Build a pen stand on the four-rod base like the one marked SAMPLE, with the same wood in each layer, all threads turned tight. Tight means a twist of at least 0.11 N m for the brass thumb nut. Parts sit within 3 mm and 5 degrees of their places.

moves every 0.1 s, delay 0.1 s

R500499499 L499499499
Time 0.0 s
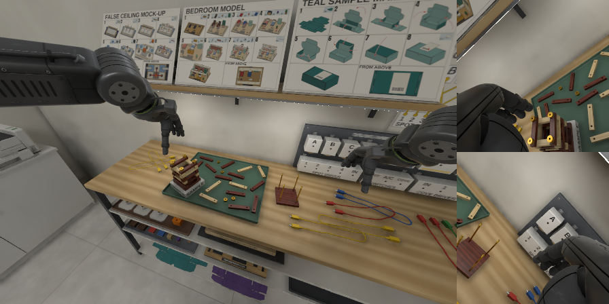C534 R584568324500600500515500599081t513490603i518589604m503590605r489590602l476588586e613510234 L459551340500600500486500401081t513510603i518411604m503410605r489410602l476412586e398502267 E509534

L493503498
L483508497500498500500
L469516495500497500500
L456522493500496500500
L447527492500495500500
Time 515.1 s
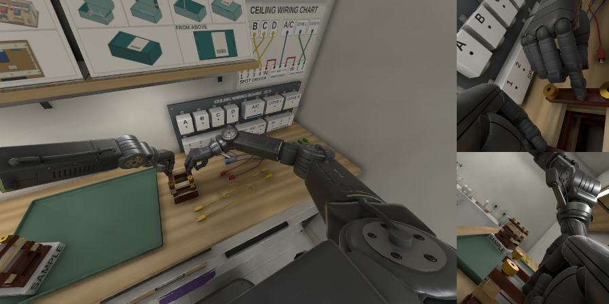C544 R462610340447580471430440461000t517537567i513546606m505537562r491533556l482532550e560579325 L443609341499600499470499405000t509479605i516468599m503474593r492467550l482467545e396534265 E475544

Ri506479491 Lr500499498
Ri507478490 L504507504500500498500l500499499
Ri508477490 L504507504500507498500t508458479r500499499l500499499
Ri508477489 L504507504500517498500r500499499
Ri508476489 L503507504499528499500l500499499
Ri509476488 L503507505499537499500t508459479m500498504r500499499
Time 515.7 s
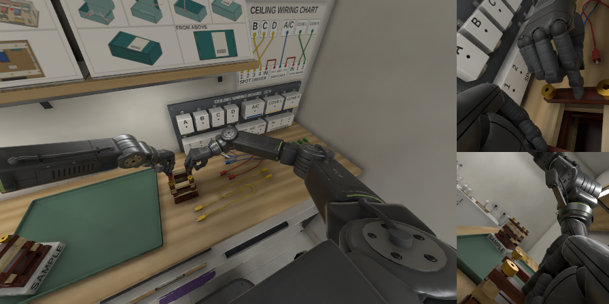C544 R462610340447580471430440461000t517537567i514544606m505537562r491533556l482532550e560579325 L443609341499600499462499407000t510478605i516470598m504474593r492465548l482466543e396535265 E475544

L503507506500543499500
Ri509476487 L502507506500547498500i500501499r499499499
L502506507501548497500t506463480
Ri510475487 L503506507500549497500t505464480e519532516
L503505507500549497500t504463480i499506497m500497505e528524524
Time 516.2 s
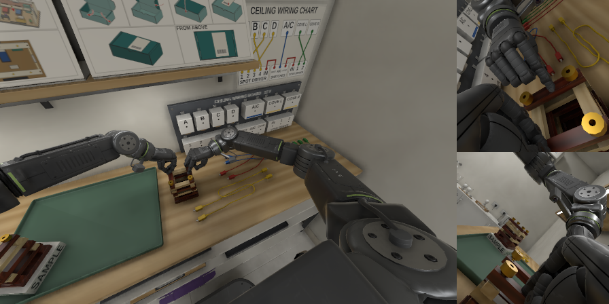C544 R461610340447580472430440461000t517537567i514543606m505537562r491533556l482532550e560579325 L443609340497600498418496443000t514472604i517466600m503477592r491464547l482465542e395550266 E475544

L504505507500548498500e534518526
Ri510474486 L505505506500537498500e530513522
L505506506500522498500
Ri510474486
hold
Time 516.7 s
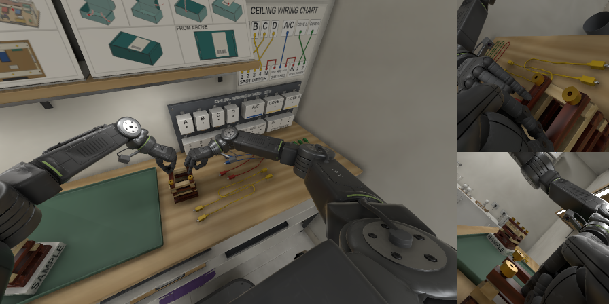C544 R462610340447580472430440461000t517537567i514542605m505537562r491533556l482532550e560579325 L443609340498600499400498495000t519470604i518464601m502479592r491464547l482465542e404556273 E475544

Ri510474485
hold
L501502504499500500500
hold
Ri511474485
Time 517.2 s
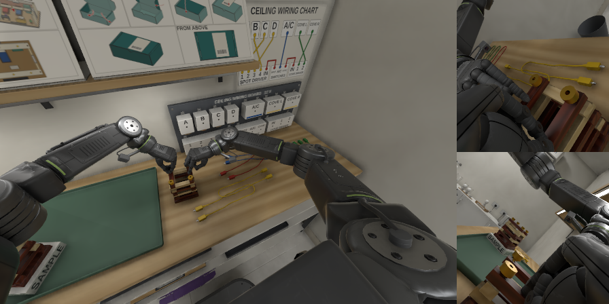C544 R462610340447580471430440461000t517537567i514542605m505537562r491533556l482532550e560579325 L443609340498600498400498498000t519469604i518463602m502478592r491464547l482465542e405556274 E475544

hold
L500502503500500500500
Ri511473484 L501502503
Lt500467480
Lt500468480i497509495m501497504
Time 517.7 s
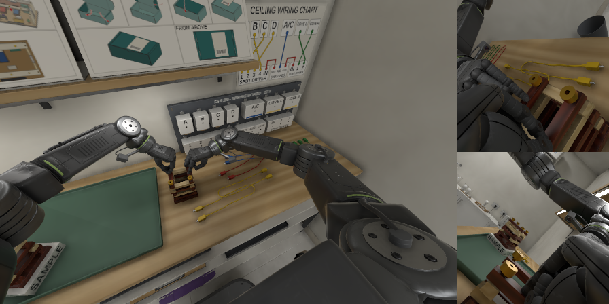C544 R461610340447580471430440461000t517537567i514542605m505537562r491533556l482532550e560579324 L442609340498600498400498498000t518469604i519462602m502478593r491464547l482465542e404556273 E475544

hold
L501501502t500469480i497508495
Lt500468479i496509495m501498503
Lt500469479i496508495
Lt500470480i496507496
Lt501471480
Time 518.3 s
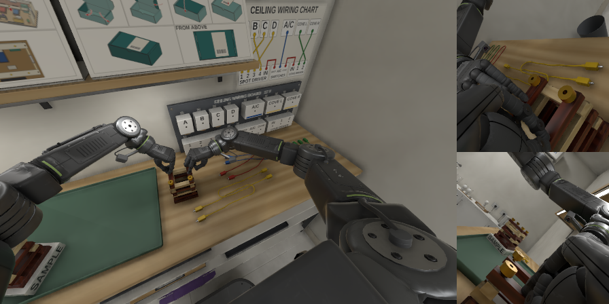C544 R461610340447580471430440461000t517537567i514542605m505537562r491533556l482532550e560579324 L442609339498600498400498498000t517467603i520461602m502479593r491464547l482465542e404556272 E475544

Ri511473484 Lt501473481i496507496
Lt499482487i498502498m502490506r500500501l500500501
R500517500 Lt497503498i502488503m503477511r500501505l501502505
R500516500 Lt495519501i504477504m503465512l501502504
Lt495523503i503476504r500502507l501502506
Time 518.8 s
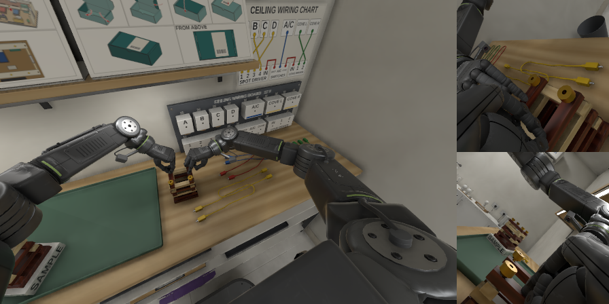C544 R461610340447580471430440461000t517537567i514542605m505537562r491533556l482532550e560579324 L442608339498600498400498498000t516467600i519455604m504474593r491465549l482466545e404556272 E475544

Ri510474484 Lt494523503i502479502m502465512
Lt498509501i501484501m501465511l500500503
R501517501 L507506502t500500501m501462511
R501517501i509479486 Lt501496500m501457510
R501516501 Lt501496500i500493500m501455510
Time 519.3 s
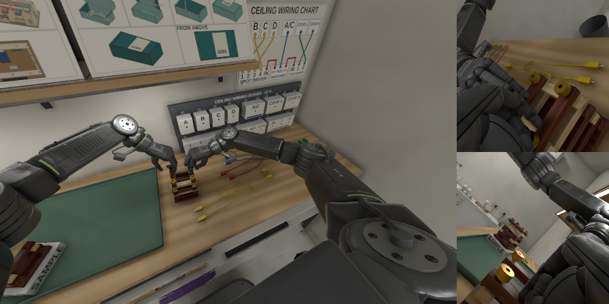C544 R462609340447580471430440461000t517537567i515535603m505537562r491533556l482532550e561579325 L441607340499600499400499497025t511488604i520438605m504461593r491467555l482467550e404555272 E475544

Ri508481488 Lt501497500i500495500m501455511
R501516501i507483489 Lt501497501i500497500m502455512
Li500499500m502454512
R501515500i508482488 Li500504500m502452512
Ri507483489 Li500505500
Ri507484490 Lt500499500i500505500
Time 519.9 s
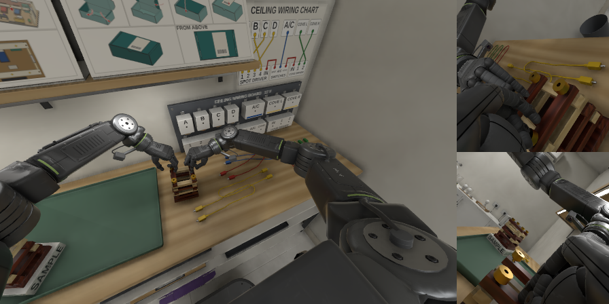C544 R462609340448580471430441461000t517537567i516533602m505537562r491533556l482532550e561578325 L441607340499600499400499497024t512483605i520435605m504459593r491467555l482467550e404555272 E475544

Ri506485490 Li500506500m503452512
Ri506486491 Lm500486511
Ri505486492 Lm500504500
Ri505487492
Ri505487493 Lt500499500i500501500m500499502
R501513500i505485493 Li500501500
R501513500i505484492 Lm500498502
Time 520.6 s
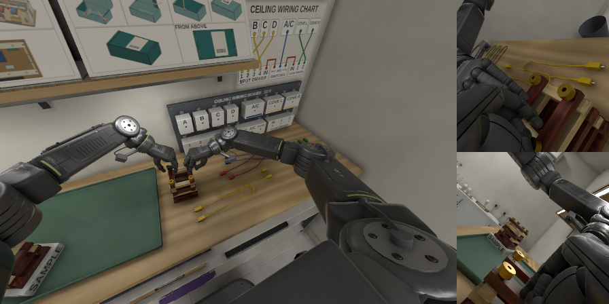C544 R461610339448580471430440461000t517537567i514540605m505537562r491533556l482532550e560578324 L442608339499600498400499498017t512482605i520440605m504466591r491467555l482467550e404555272 E475544

R501514500 Lm500499502
Lm500501500
R501514500i505480491 Lm500502500
R500515500i505480491 Lm500502500
hold
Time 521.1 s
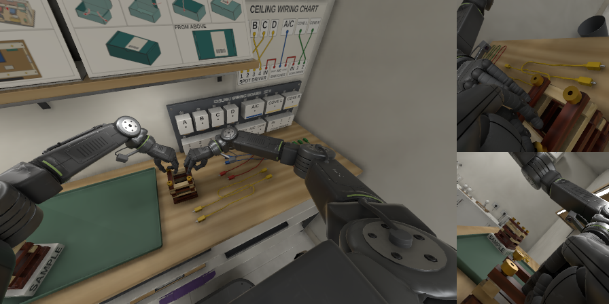C544 R461610339447580471430440461000t517537567i514545606m505537562r491533556l482532550e560579323 L442609339498600498400498498016t512482605i520441605m504465592r491467555l482467550e404556272 E475544

Ri506478490
hold
Ri506477489
R499515500i507477489
Ri507476488
L499501501
Ri507475487 L498501500501501499500
hold
Ri508475487
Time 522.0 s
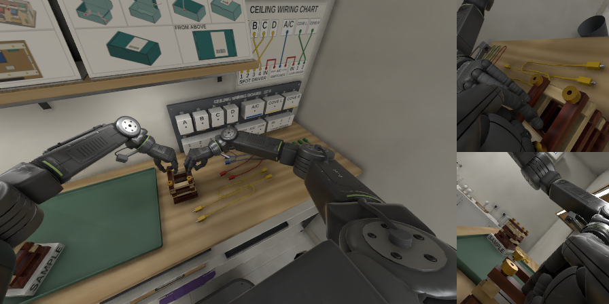C544 R461610339447580471430440461000t517537567i514544606m505537562r491533556l482532550e560579324 L442609339499600499400499498015t512482605i520441605m504467592r491467555l482467550e403556272 E475544

Ri508474487
Ri508474486
hold
Ri509472485 L500501502
L502500503
Ri509472484 L505497505
L505493505
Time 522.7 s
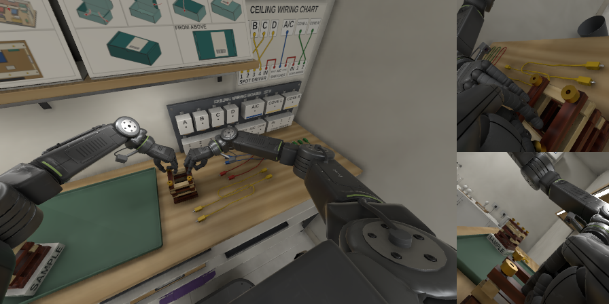C544 R461610339447580471430440461000t517537567i514543605m505537562r491533556l482532550e560579324 L442609340499600499400499499015t512482605i520441605m504467592r491467555l482467550e404556272 E475544

Ri509472484 L503490504
L502491502
L501495501
Ri509472483
hold
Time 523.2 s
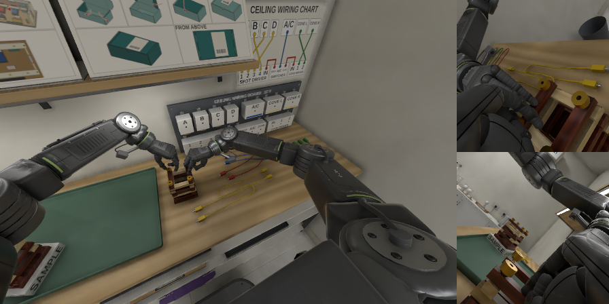C544 R461610339447580471430440461000t517537567i514543605m505537562r491533556l482532550e560579324 L444605341499600499400499499015t512482605i520441605m504467592r491467555l482467550e404555273 E475544

hold
L499501501500496500500i500499500m501475513
L499500502500491500500
L499500502500484500500m501477510
L498499501500480500500
L498499501500477499500e482492487
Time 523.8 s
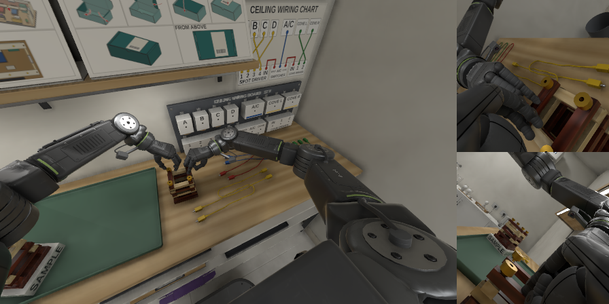C544 R461610339447580471430440461000t517537567i514543605m505537562r491533556l482532550e560579324 L443605341499600499400499490027t512482605i520440605m505443605r491467555l482467550e402554271 E475544

L498499501500477499500m500499500
L498498501500476499500
L498499501500476499500
R501515500 L498499501500476500500
L498499501500476500500
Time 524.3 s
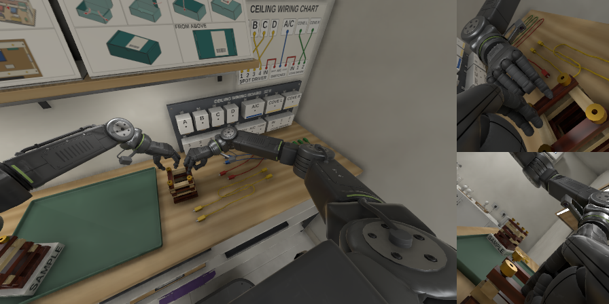C544 R461610339447580471430440461000t517537567i514543605m505537562r491533556l482532550e560579324 L442604341499600499409499458029t512481605i520440605m505440605r491467555l482467550e396550266 E475544

L498499502501476500500
L499498501501476500500e493482492
L498498501500476500500
L498498501500476499500e498476495
L499499501500476499500
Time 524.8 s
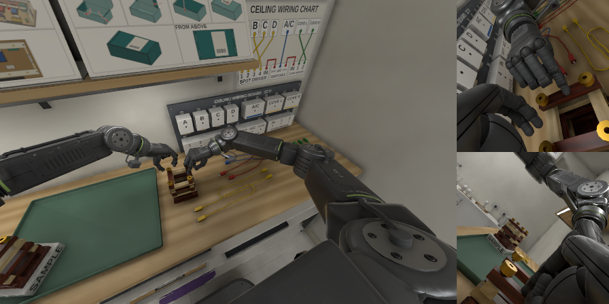C544 R461610339447580471430440461000t517537567i514542605m505537562r491533556l482532550e560579324 L442604341499600499429499430029t512481605i520440605m505440605r491467555l482467550e392545262 E475544

L499498501501476499500
L499498501500477500500
L498498502500477500500
L499499502500480500500e508479502
L499500501500483500500
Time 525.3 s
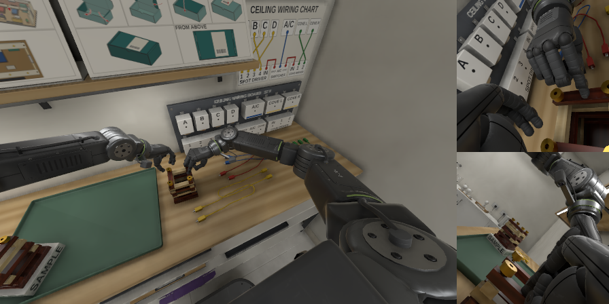C544 R461610339447580471430440461000t517537567i514542605m505537562r491533556l482532550e560579324 L441603341500600500456500410029t512481605i520440605m505440605r491467555l482467550e393535261 E475544

L500500501500489500500
hold
hold
hold
hold
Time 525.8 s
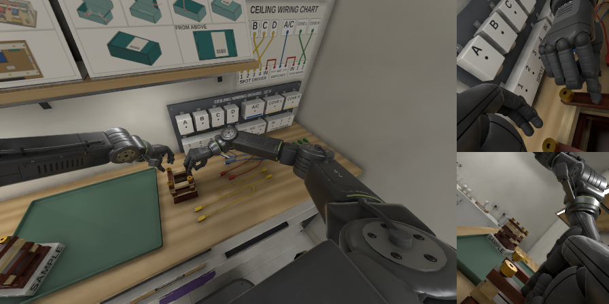C544 R461610339447580471430440461000t517537567i514542605m505537562r491533556l482532550e560579324 L441603341500600500470500405029t512481605i520440605m505440605r491467555l482467550e395531262 E475544

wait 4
L501500501
hold
Ri508472483
hold
hold
L500506502
L501511502
L501515502
L500515502
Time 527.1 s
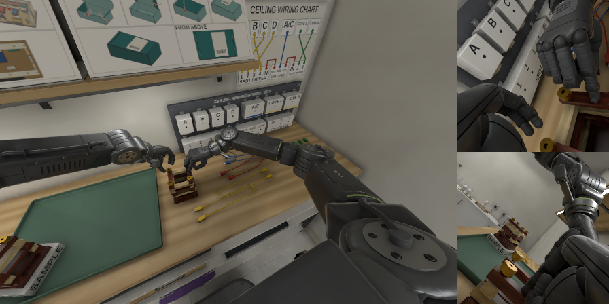C544 R461610339447580471430440461000t517537567i514542605m505537562r491533556l482532550e560579324 L441605341500600500470500405029t512481605i520440605m505440605r491467555l482467550e395531262 E475544

hold
L500506501
hold
hold
hold
Lt500497500i500503500m500503500
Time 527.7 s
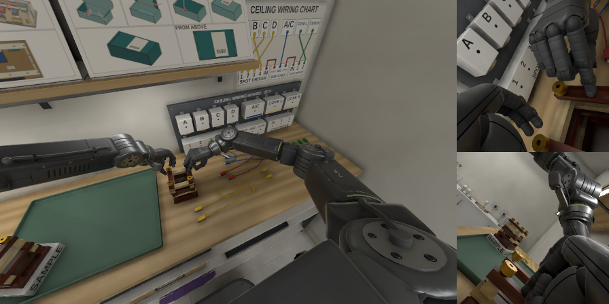C544 R461610339447580471430440461000t517537567i514542605m505537562r491533556l482532550e560579324 L441608341500600500470500405029t512481605i520440605m505440605r491467555l482467550e395533263 E475544

Lt500495500i500505500m500506500
Lt500495500i500505500
Lt500495500i500505500m500506500
Lt500496500i500505500m500506500
Lt500496500i500505500m500506500
Lt500501500i500505500m500506500
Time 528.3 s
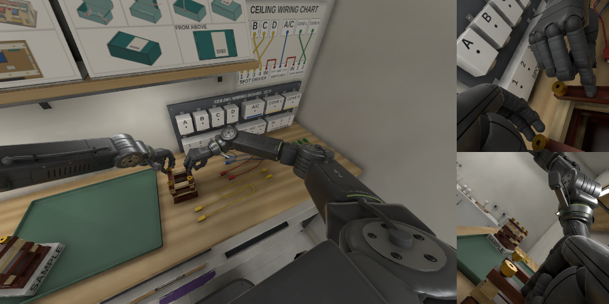C544 R461610339447580471430440461000t517537567i514542605m505537562r491533556l482532550e560579324 L441608341500600500470500405016t512476605i520447605m505448606r491467555l482467550e395533263 E475544

Li500505500m500506500
Lt500498500i500503500m500502499
Lt502482495i498506498m500507496r500500499l500500499
Lt504469487i497512494m499513492r500500498l501500498
Lt505462479i496517491m499518489
Lt505466482i497516492m499516490r500500497l501500498
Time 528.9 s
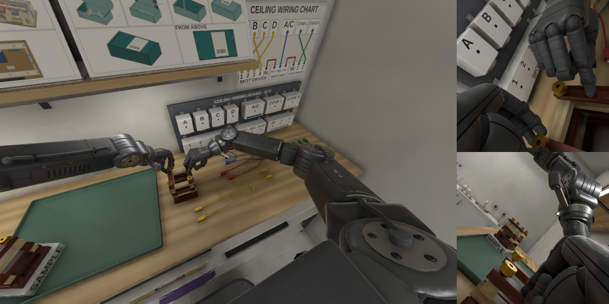C544 R461610339447580471430440461000t517537567i514542605m505537562r491533556l482532550e560579324 L441608341500600500470500405008t512473604i520452605m505452605r491467554l482467549e395533263 E475544

Lt504473488i497512495m500513493l501500498
Lt505470485i495512494m500515491r500500498
Lt505467483i494513494m500517490r500500498l500500498
Lt505465481i495516492m496518489r500500498l500500498
Lr500500498
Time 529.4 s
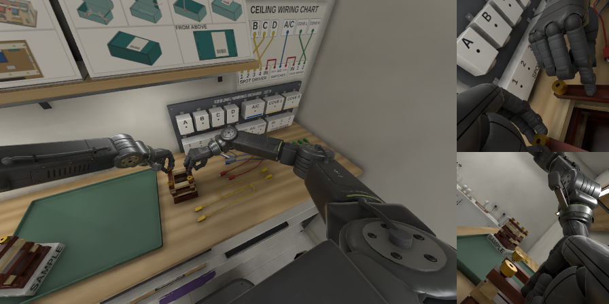C544 R461610339447580471430440461000t517537567i514542605m505537562r491533556l482532550e560579324 L441608341500600500470500405008t512472604i520452605m506452605r491467551l482467546e395534263 E475544

Lm499518489r500499498l500499498
Li502520491m499517490
hold
hold
Li498519491r500499499l500499499
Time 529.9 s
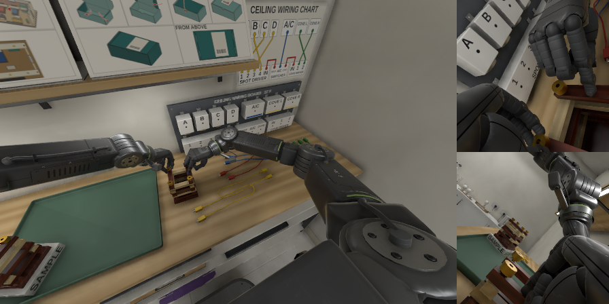C544 R461610339447580471430440461000t517537567i514542605m505537562r491533556l482532550e560579324 L441608341500600500470500405008t512473604i519451605m504453605r492466549l482466544e395534263 E475544

L501500502500507500500
L500500502500519500500
L500500502500530500500
L500500502500536500500
L501500501501532499500t503465481m500515491r500499499
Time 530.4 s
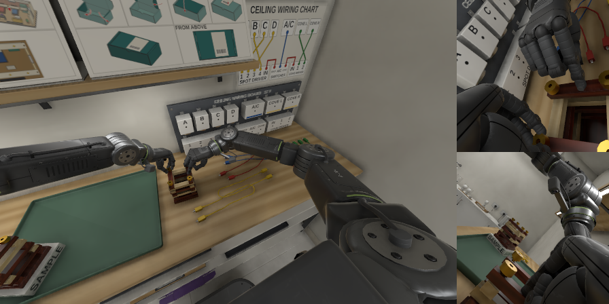C544 R461610339447580471430440461000t517537567i514542605m505537562r491533556l482532550e560579324 L441608341500600499451499413007t515472604i520451605m504454605r492465548l482465543e394537262 E475544

L501500501501521499500
Lt499466481
hold
hold
Lt496467482m499513492
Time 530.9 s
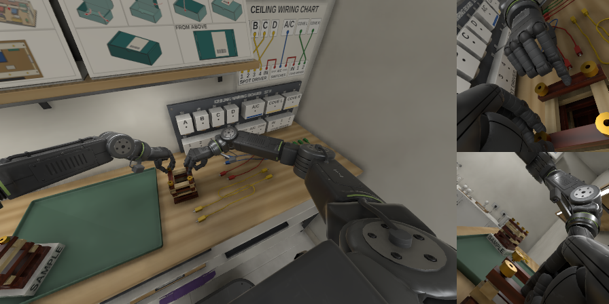C544 R461610339447580471430440461000t517537567i514542605m505537562r491533556l482532550e560579324 L440608341500600500432500427006t518471604i520450605m506455605r492464547l482465543e392545262 E475544

L502500500499502500500
L502500500499510500500t495467482
L502500502499516500500
L502500502500515500500t496468482i497520490m502513491
hold
